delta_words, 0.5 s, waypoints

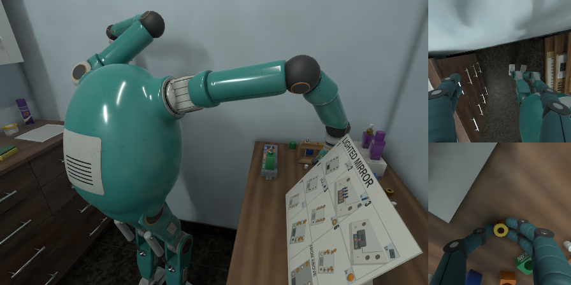R 405 540 707, 0 100 0, -44 0 90, 21, tips 0 -19 146, 12 18 147, -12 19 147. L -464 240 1186, 0 100 0, 88 0 -48, 126, tips 0 75 145, 12 -74 147, -12 -74 147. Base. Camera 559, -1 45 90, 100 3 0

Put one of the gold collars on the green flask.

R right 0 close 19t500514494i500490496m500489496 L right 0 B500500500
